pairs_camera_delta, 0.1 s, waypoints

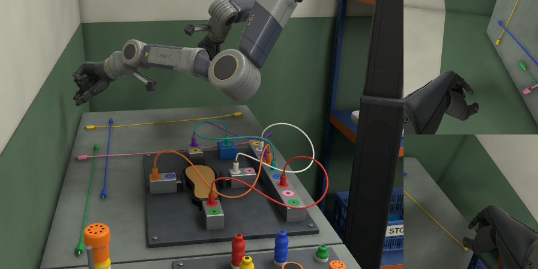R 23 -217 1582, 9 88 47, -39 -40 83, 11, tips 15 29 124, 15 66 125, 7 44 74, -9 40 66, -21 39 59. L -341 -99 1321, -71 70 5, 38 44 -81, 12, tips 15 -28 124, 15 -66 126, 7 -44 74, -10 -40 66, -21 -39 59. Base. Camera 593, 0 -93 -38

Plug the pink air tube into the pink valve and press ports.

R: position x=+40 y=+27 z=-42 rotation rx=+4.5 ry=+8.0 rz=-6.7 grip=+1 thumb thumb_x=+0 thumb_y=+0 thumb_z=+0 index index_x=+0 index_y=+1 index_z=+0 middle middle_x=+0 middle_y=+0 middle_z=+0 ring ring_x=+0 ring_y=+0 ring_z=-1 little little_x=+0 little_y=+0 little_z=+0 | L: position x=+0 y=+6 z=+3 rotation rx=+0.5 ry=+0.0 rz=+0.0 grip=+1 thumb thumb_x=+0 thumb_y=+0 thumb_z=+0 index index_x=+0 index_y=+0 index_z=+0 middle middle_x=+0 middle_y=+0 middle_z=+0 ring ring_x=+0 ring_y=+0 ring_z=-1 little little_x=+0 little_y=+0 little_z=+0 | base forward=+0 left=+0 turn_left=+0.0
